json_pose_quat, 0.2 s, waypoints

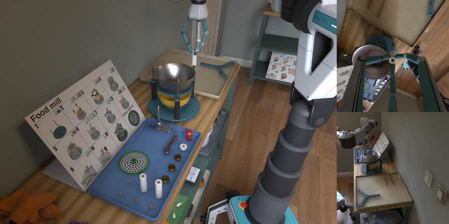R 323 -394 257, 0 0 -100, -85 53 0, 17, tips 0 -15 199, 13 7 199, -13 7 199. Base. Camera 574 624 717, -11 -79 -61, -99 13 1
{"arm": {"position": [0.323, -0.394, 0.257], "rotation": [0.000, 0.486, -0.874, 0.000], "gripper": 0.017, "thumb": [0.000, -0.015, 0.199], "index": [0.013, 0.007, 0.199], "middle": [-0.013, 0.007, 0.199]}, "base": [0.000, 0.000, 0.000]}

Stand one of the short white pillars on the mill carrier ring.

{"arm": {"position": [0.322, -0.394, 0.216], "gripper": 0.002, "thumb": [0.000, -0.010, 0.198], "index": [0.007, 0.003, 0.197], "middle": [-0.008, 0.005, 0.197]}}
